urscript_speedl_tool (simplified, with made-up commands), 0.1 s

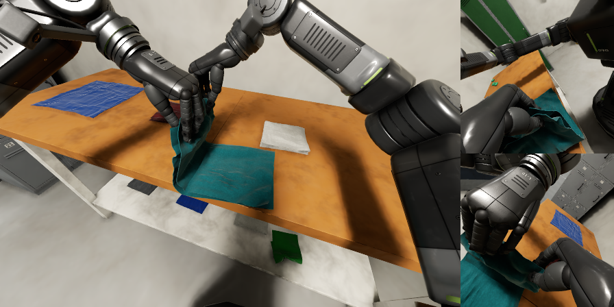R -54 185 363, -10 99 -9, -97 -8 21, 0, tips 17 40 125, 23 52 126, 8 50 127, -13 47 121, -27 49 110. L -79 183 245, 13 99 -8, -96 15 22, 0, tips 14 -42 126, 21 -53 126, 2 -50 126, -12 -47 122, -28 -49 109. Head -10 30. Camera 1213, 3 69 73, 100 -4 0

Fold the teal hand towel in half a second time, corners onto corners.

right: speedl(in_tool([-0.003, 0.015, 0.001, 0.00, 0.00, 0.00]), a=5)
right: rq_move(255)
right: set_thumb([0.000, 0.000, 0.000])
right: set_index([0.000, 0.000, 0.000])
right: set_middle([0.000, 0.000, 0.000])
right: set_ring([0.000, 0.000, 0.000])
right: set_little([0.000, 0.000, 0.000])
left: speedl(in_tool([0.002, 0.018, 0.003, 0.05, 0.01, 0.00]), a=5)
left: rq_move(255)
left: set_thumb([0.000, 0.000, 0.000])
left: set_index([0.000, 0.000, 0.000])
left: set_middle([0.000, 0.000, 0.000])
left: set_ring([0.000, 0.000, 0.000])
left: set_little([0.000, 0.000, 0.000])
set_head([0.00, 0.00])
